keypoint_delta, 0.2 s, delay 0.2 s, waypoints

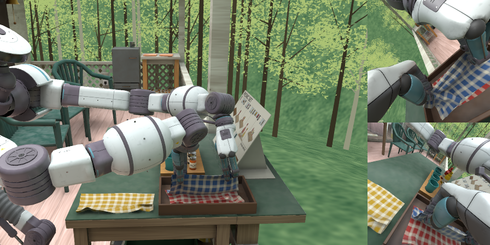R -8 541 1061, -1 100 2, -6 -2 100, 0, tips 21 46 154, 31 62 155, 6 59 153. L 165 541 1078, 21 98 3, -6 -2 100, 0, tips 22 -47 154, 31 -65 156, 6 -58 153. Base. Camera 633, 0 31 95, 100 -1 0

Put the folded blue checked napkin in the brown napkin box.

R501522481501500498501500498t504532486i497480490m501493496 L502520480499499499499500499t503468486i497524489m501507496 B501500500
